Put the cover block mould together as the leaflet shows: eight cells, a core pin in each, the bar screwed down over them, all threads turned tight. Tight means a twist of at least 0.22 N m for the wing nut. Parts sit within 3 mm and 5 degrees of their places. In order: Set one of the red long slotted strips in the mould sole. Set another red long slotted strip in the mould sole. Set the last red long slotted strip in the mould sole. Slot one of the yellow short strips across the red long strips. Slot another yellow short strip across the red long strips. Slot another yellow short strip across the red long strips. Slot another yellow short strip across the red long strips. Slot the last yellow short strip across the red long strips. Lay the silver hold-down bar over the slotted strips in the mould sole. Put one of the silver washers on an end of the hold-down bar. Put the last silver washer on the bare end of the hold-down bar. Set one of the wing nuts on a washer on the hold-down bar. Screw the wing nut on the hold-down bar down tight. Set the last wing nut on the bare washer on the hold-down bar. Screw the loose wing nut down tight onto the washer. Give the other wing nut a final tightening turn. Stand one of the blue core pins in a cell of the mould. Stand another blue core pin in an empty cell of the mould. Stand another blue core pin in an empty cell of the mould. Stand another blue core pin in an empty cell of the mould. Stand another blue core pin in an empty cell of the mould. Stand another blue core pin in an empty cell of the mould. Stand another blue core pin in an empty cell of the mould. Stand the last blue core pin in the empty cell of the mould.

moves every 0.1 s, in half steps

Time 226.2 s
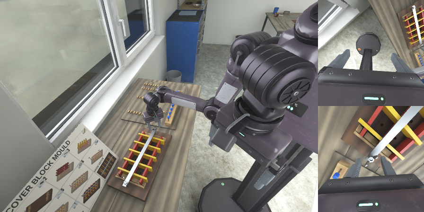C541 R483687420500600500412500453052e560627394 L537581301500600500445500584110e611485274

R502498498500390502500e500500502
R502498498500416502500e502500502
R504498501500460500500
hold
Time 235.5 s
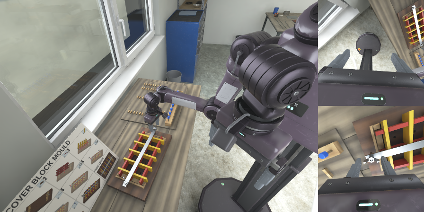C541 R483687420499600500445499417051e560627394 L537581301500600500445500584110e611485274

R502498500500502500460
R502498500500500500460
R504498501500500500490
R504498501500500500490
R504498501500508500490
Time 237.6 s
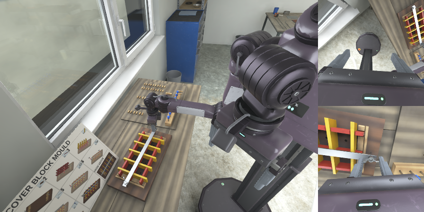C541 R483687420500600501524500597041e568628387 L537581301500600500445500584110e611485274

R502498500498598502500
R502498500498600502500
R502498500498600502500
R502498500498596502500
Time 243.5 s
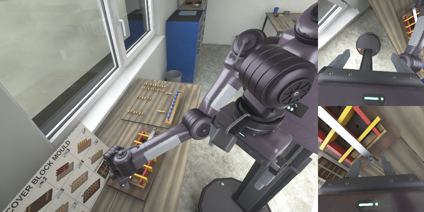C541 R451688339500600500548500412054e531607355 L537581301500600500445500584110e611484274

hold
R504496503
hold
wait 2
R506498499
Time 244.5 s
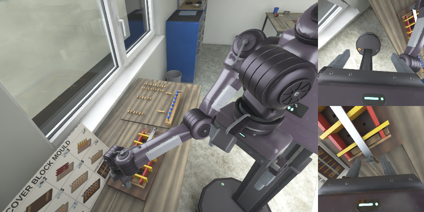C541 R451688339500600500573501432054e532610357 L537581301500600500445500584110e611484274

R504498501500398500500
R504498503500398500500
R504496499500398500500
R502496500500398500500
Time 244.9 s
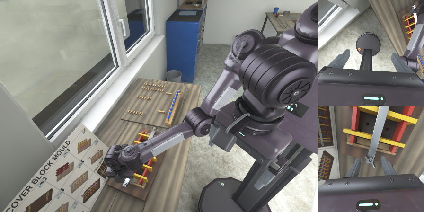C541 R451687340499600501600501504054e535615364 L537581301500600500445500584110e611485274

R504498499500398498500
R502498500500400500500
R502498500498400500500
R502498500498398500500
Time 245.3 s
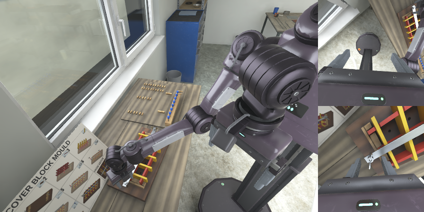C541 R451687339500600500568500573054e536617369 L537581301500600500445500584110e611485274

R504498501500398500500
R504498499500398500500
R502496498500398500500
R502496498500398500500
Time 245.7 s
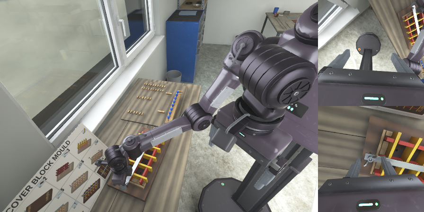C541 R451688340500600500496500600054e535617373 L537581301500600500445500584110e611485274

R502496498500406500500
R504498501500444500500
R504498501500482498500
R504498501
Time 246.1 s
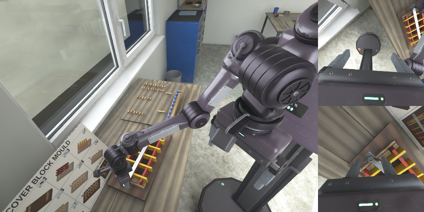C541 R451688340500600500452500588054e533616374 L537581301500600500445500584110e611485274

R502496500500500500460
R504498501500500500460
R504498501500502502460
R504498499500502502460
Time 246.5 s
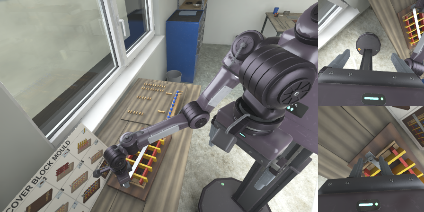C541 R451688339500600500452500588041e533616374 L537581301500600500445500584110e611485274

R504498501500500500490
R504498501500500500490
R504498501500506500490
R504498501500540500500
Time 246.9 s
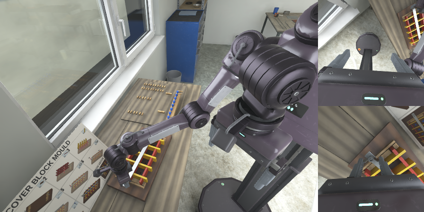C541 R451688339500600500457500590041e533616374 L537581301500600500445500584110e611485274

R504498501500574500500
R502498500500588500500
R502498500500588500500
R502498500500576500500
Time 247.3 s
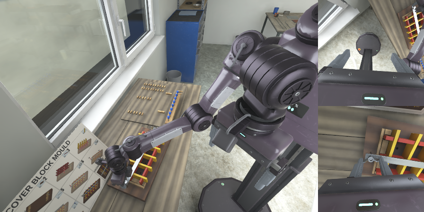C541 R451688339500600500520500598041e535617372 L538581301500600500445500584110e611485274

R504498501500562500500
R504498503500550500500
R504498503500540500500
R504498503500524500500
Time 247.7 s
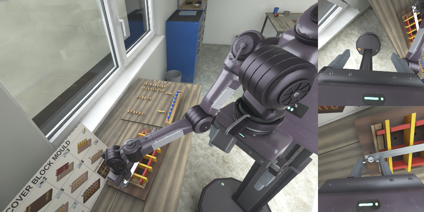C541 R451688339500600500551500586041e536617370 L537581301500600500445500584110e611485274

hold
hold
R504498503500520500500
R504498503500534500500
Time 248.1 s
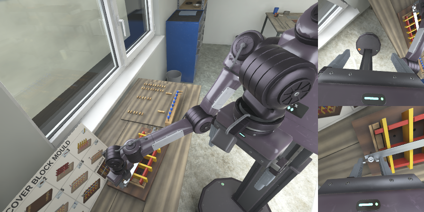C541 R451688339500600500559500581041e536617369 L537581301500600500445500584110e611484274

R504498503500526500500
hold
hold
R504498503502502500513
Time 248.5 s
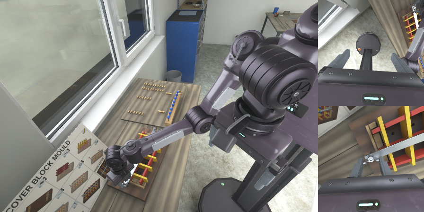C541 R451688339500600500565500576040e536616368 L537581301500600500445500584110e611484274

hold
hold
hold
hold
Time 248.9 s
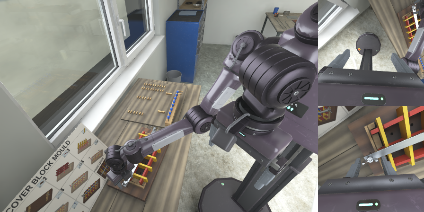C541 R451688340500600500565500576053e536616369 L537581301500600500445500584110e611484274

hold
R502494500
R502482500
R506470503500500502474
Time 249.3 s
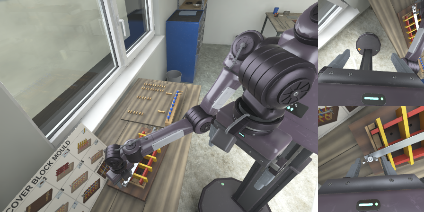C541 R451685340500600500565500576053e536617369 L537581301500600500445500584110e611485274

R517462523500508502500
R529462547500518500500
R541474571500526500500
R549490587500532500500
